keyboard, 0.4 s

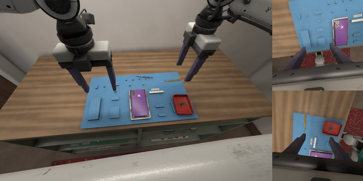R 208 317 336, 0 100 0, 11 -1 -99, 90. L -132 306 233, 0 100 0, 100 0 9, 90. Base. Head -8 54. Camera 495, 0 81 58, 100 0 0

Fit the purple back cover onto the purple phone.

esc
